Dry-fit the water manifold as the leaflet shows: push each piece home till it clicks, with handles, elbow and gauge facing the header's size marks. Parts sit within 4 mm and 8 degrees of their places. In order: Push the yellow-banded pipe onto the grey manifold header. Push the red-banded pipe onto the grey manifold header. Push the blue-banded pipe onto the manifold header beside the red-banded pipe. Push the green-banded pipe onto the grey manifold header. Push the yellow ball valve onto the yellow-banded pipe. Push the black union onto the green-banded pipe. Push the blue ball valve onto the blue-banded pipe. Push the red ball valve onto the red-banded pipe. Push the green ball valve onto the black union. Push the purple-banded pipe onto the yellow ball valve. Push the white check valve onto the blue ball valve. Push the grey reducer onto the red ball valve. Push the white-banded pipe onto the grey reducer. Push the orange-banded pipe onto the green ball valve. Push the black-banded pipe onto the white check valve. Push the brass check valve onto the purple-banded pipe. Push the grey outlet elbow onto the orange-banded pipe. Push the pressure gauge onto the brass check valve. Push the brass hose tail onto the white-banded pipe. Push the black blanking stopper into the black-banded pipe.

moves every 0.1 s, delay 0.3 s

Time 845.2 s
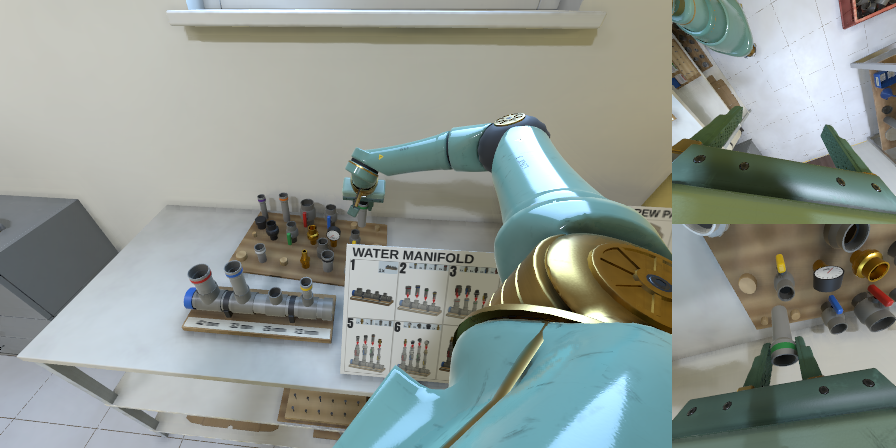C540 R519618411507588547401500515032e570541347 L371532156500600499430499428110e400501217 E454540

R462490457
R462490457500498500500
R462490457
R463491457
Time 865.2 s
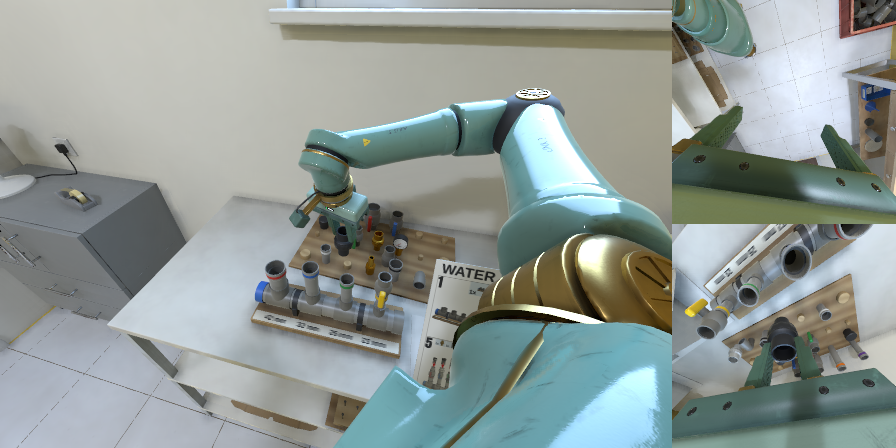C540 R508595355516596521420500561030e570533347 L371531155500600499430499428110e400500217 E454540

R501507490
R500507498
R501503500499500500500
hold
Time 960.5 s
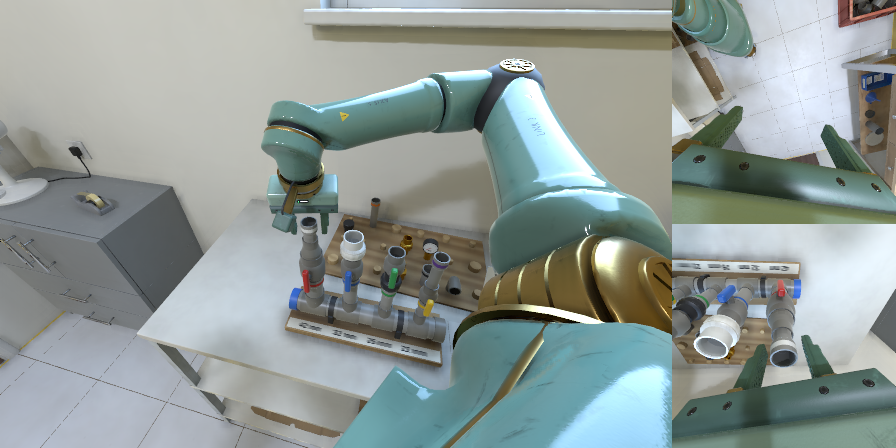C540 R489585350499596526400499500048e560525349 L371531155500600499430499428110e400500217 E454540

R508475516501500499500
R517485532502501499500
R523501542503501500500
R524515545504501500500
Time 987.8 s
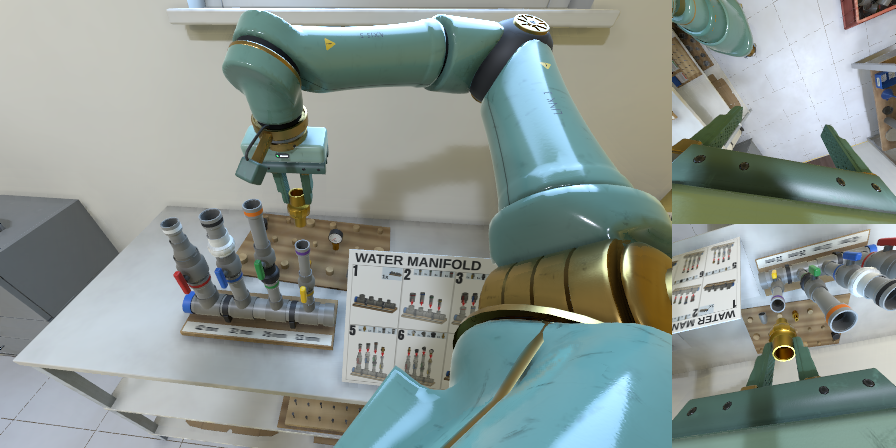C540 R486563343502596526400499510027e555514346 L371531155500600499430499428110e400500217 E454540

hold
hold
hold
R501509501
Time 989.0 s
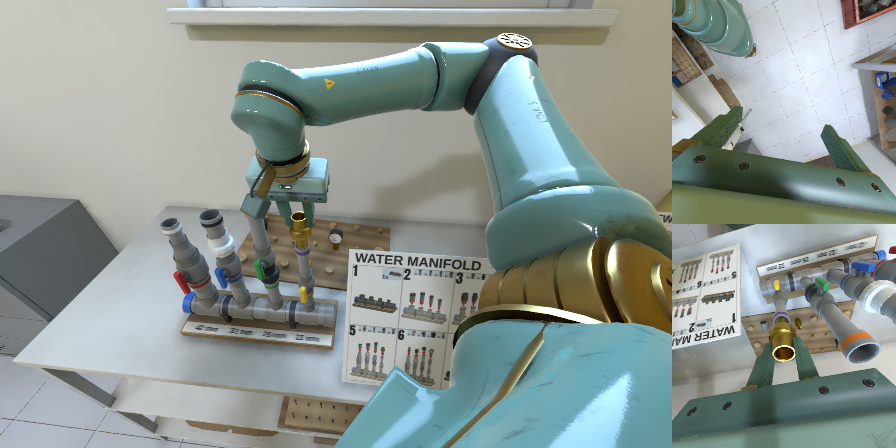C540 R486576342502597525401500510027e554520348 L371531155500600499430499428110e400500217 E454540

R501507500
R501507501499501499500
hold
R501507500
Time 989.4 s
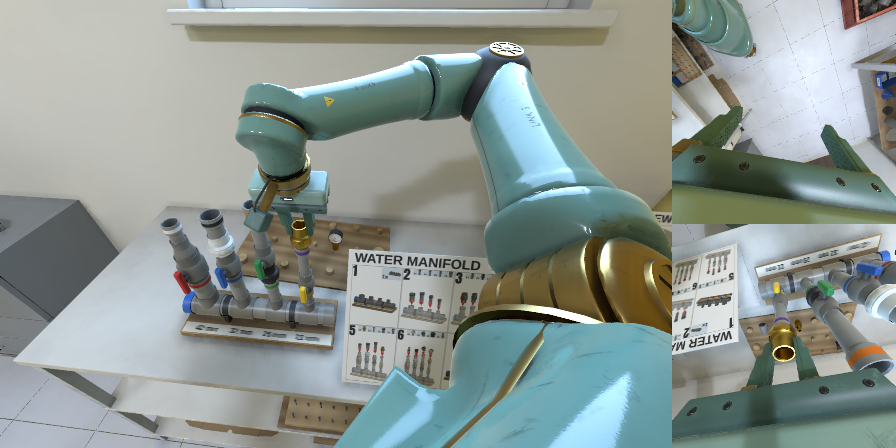C540 R486579343502596526401499510027e553521349 L371531155500600499430500428110e400500217 E454540

R501506500
R501502500
R501498500
hold
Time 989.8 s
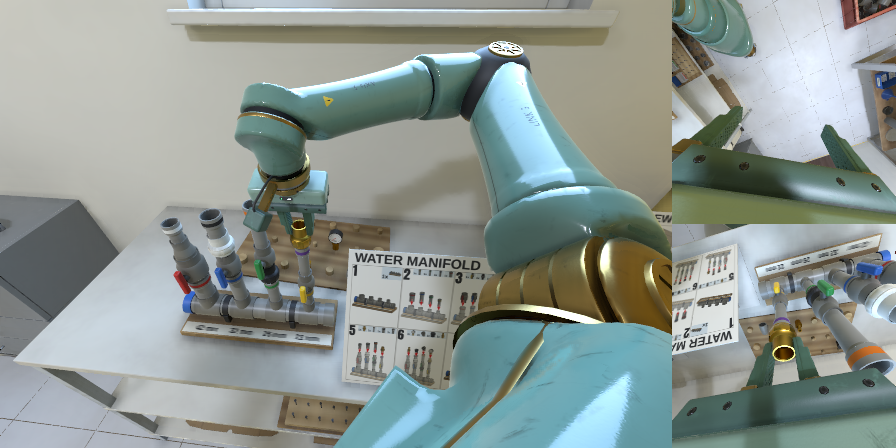C540 R486579342502596526401500510027e553521349 L371531155500600499430499428110e400500217 E454540

hold
hold
hold
R500498499500500499517
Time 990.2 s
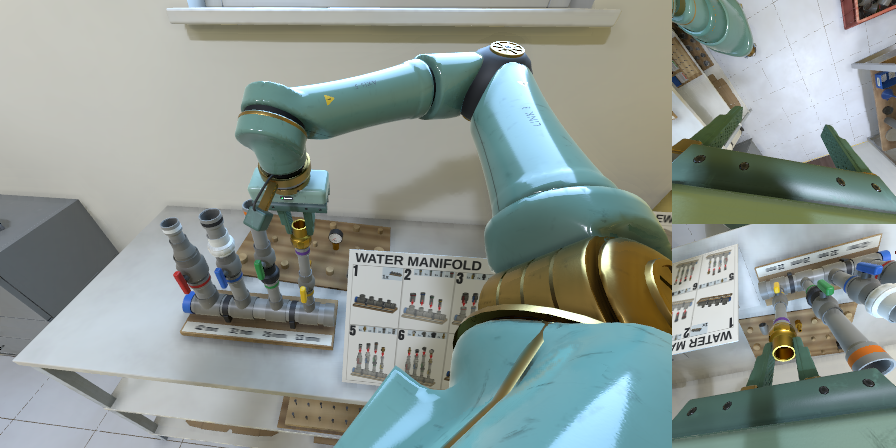C540 R486579342502597526401500510027e554521348 L371531155500600499430499428110e400500216 E454540

hold
hold
hold
R501498501
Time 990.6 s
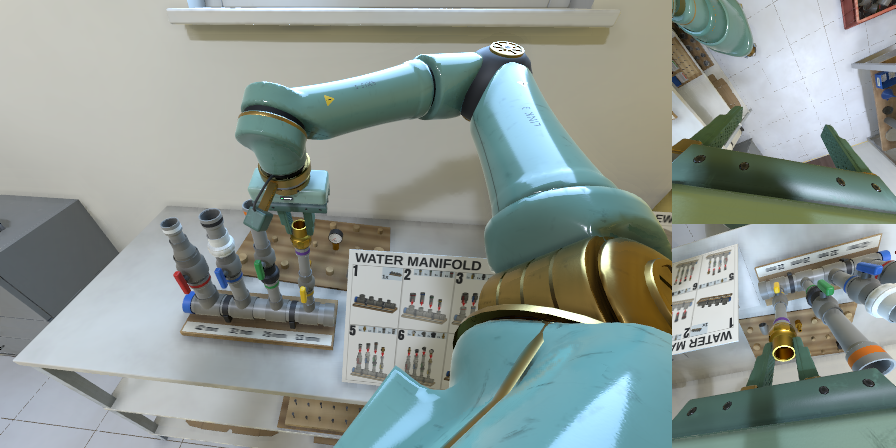C540 R486579342502597526401500510044e553521348 L371531155500600499430499428110e400500216 E454540

R501487501
R503476504499501500500
R513481517496501501505
R524496531494502501500
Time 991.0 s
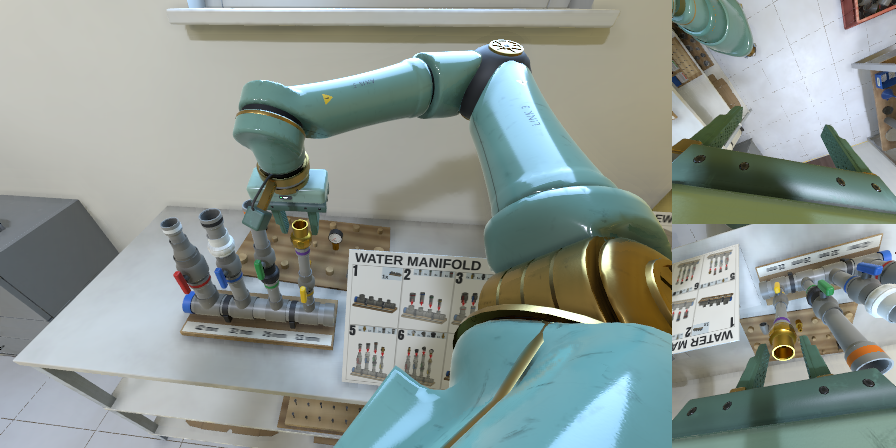C540 R486578342503597526401500510044e554520348 L371531155500600499430499428110e400500216 E454540

R528516535493502501497
R526530532494502501500
R523537529495502500500
R522538528495502500500
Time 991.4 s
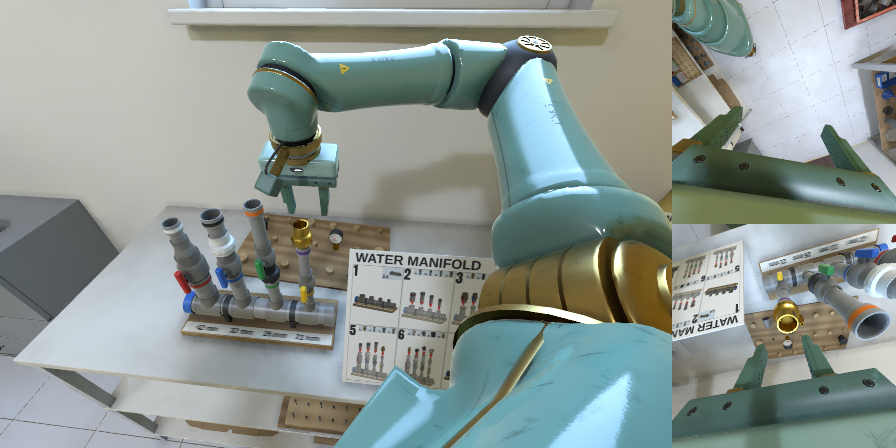C540 R493573351502598520401500512049e565523347 L371531155500600499430500428110e400500217 E454540

R522540527495502501500
R521541526495502501500
R519545523496502501500
R515547518497501501500
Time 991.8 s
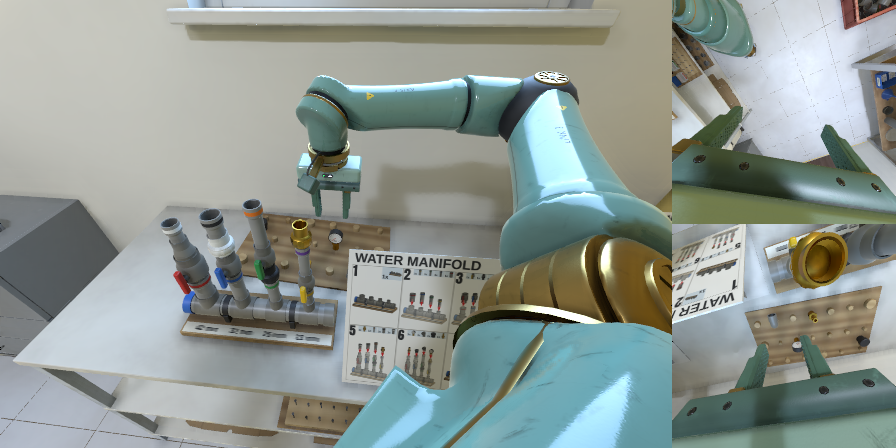C540 R503588364502599511401500515046e574532345 L371531155500600499430500428110e400500217 E454540

R512550515497501500500
R511551513498501500500e494511503
R509552511499501501500e491511504
R508550510499501501500
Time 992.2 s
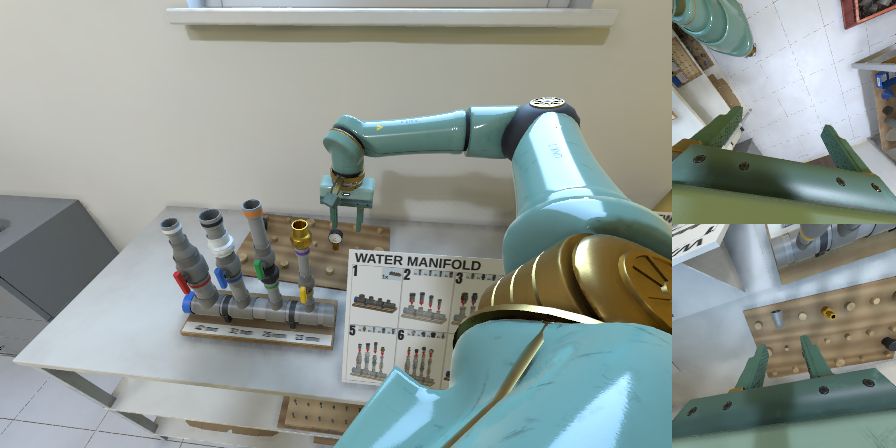C540 R510608373501600504401500517046e575538345 L371531155500600499430499428110e400500216 E454540

R506543508499500501500
R504533505499500501500
R502519502
hold
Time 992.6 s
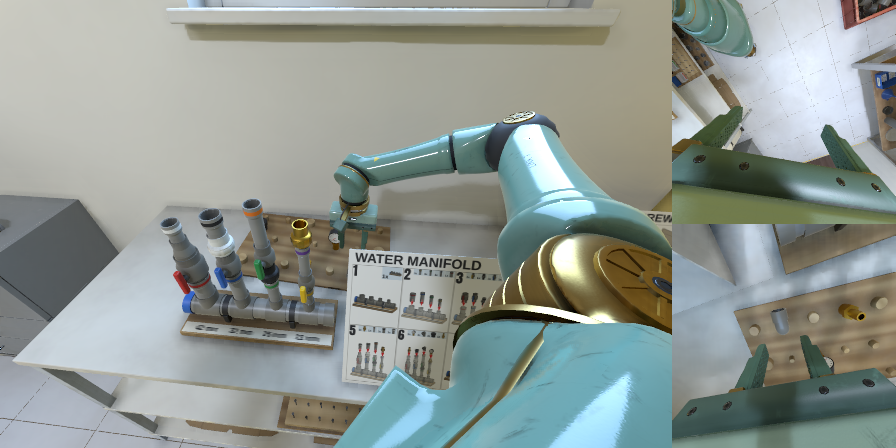C540 R514629378501600501402501519046e570543347 L371530155500600499430499428110e400500216 E454540

hold
hold
R500509500
R500519500
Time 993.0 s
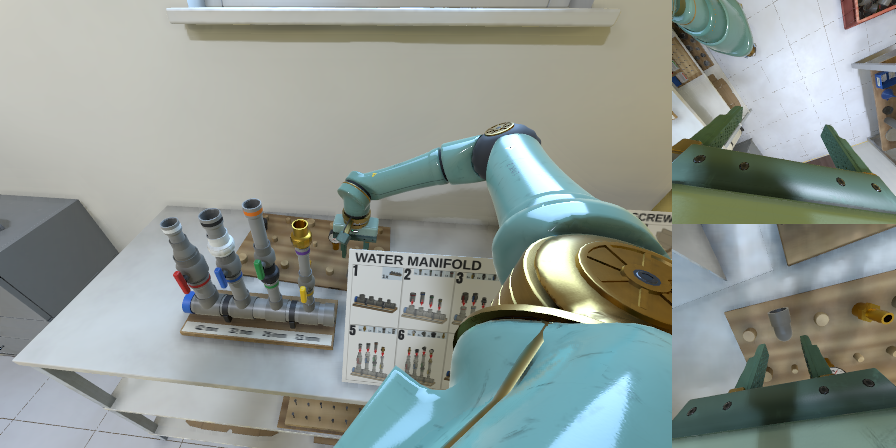C540 R515636379500600500402500519046e569545348 L371530155500600499430499428110e400500216 E454540

R500525500
R500526499
R501522499
R501514499
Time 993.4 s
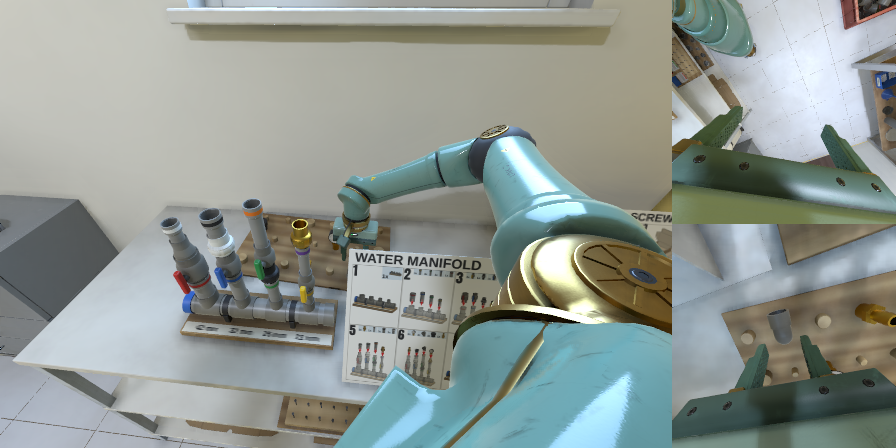C540 R515642379500600500402500519046e566548348 L371530155500600499430499428110e400500216 E454540

R500506499
R500502500
hold
R500499500499500500460
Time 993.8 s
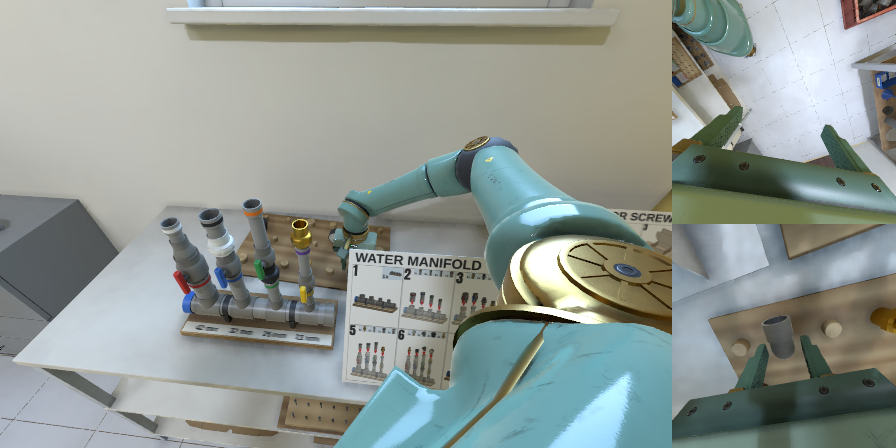C540 R515650379500600500402500519046e564551349 L371530155500600499430499428110e400500216 E454540

R500499499499500500460
R500500499500500500472
R501500500
R501497500
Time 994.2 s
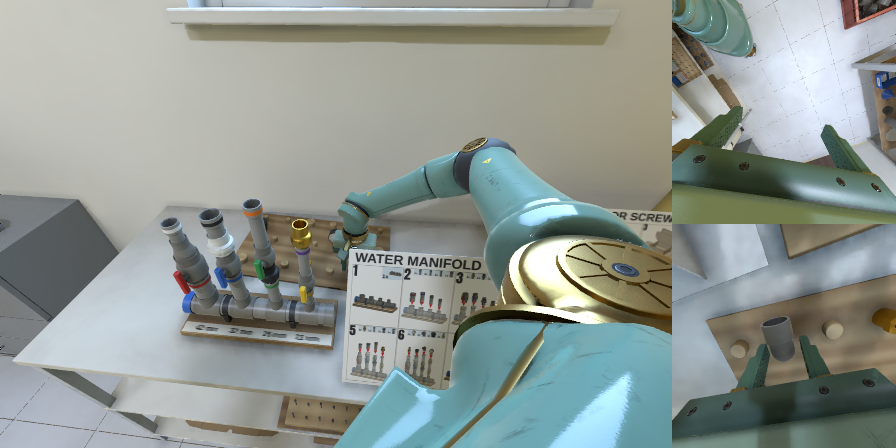C540 R515650379500600500402500519027e563552349 L371530155500600499430499428110e400500216 E454540

R500486500
R499471500
R497457498
R494449495
